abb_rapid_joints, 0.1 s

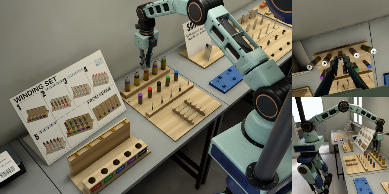R joints -2 63 0 59 0 58 -8, 682 29 114, 1 0 -100, 18 -98 0, 19. Torso joints 428. Base. Camera -303 677 1049, 60 -39 -70, -54 -84 1
MoveAbsJ [-2.5,62.7,0.3,59.2,-0.3,57.8,-7.8], vmax, fine, tool0;
g_MoveTo 18.9;
Set_torso [428.0];
Set_base [0.0,0.0,0.0];

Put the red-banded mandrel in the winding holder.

MoveAbsJ [-2.4,61.1,0.3,59.6,-0.3,58.9,-7.8], vmax, fine, tool0;
g_MoveTo 0.0;
Set_base [-0.1,0.1,0.0];
